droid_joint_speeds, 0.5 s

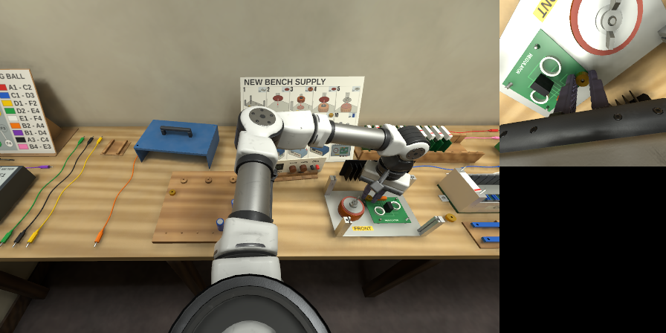R joints -3 94 99 94 87 81 121, 632 -375 40, 0 0 -100, 52 85 0, 19. Torso joints 669. Base. Head 0 48. Camera 249 0 609, 67 0 -74, 0 -100 0

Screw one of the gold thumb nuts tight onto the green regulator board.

[0.00, -0.01, 0.00, 0.00, 0.00, 0.00, 0.43, 0.69, 0.000, 0.000, 0.000, 0.000, 0.00, 0.00]
